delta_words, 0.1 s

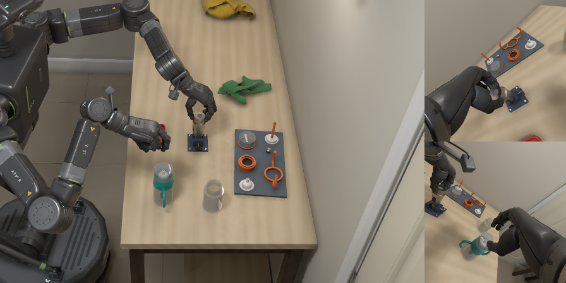R -79 1290 1187, 30 95 0, 95 -30 0, 35, tips 15 22 124, 24 72 126, 6 72 125, -10 40 66, -22 39 60. L 54 1379 1414, -1 100 1, -100 -1 1, 28, tips 17 -24 124, 21 -68 125, 4 -66 126, -12 -62 122, -28 -64 109. Base. Camera 2356, 5 73 69, 100 -7 0

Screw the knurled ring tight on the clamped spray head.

R up 1t500500500i500500500m500501500r500500499l500500500 L right 1 away 1 cw 28 close 15t500479494i499513497m500506498r500500500l500499500 B500500500
